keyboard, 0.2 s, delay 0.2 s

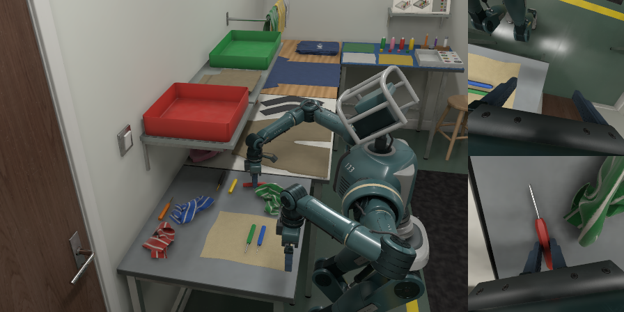R 65 1075 1580, 0 100 0, 4 0 -100, 18. L 148 914 967, 0 100 0, -22 0 -97, 110. Base. Camera 1095, -1 51 86, 100 3 0

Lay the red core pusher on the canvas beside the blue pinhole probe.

R> d10 r27 s13 e3 x4
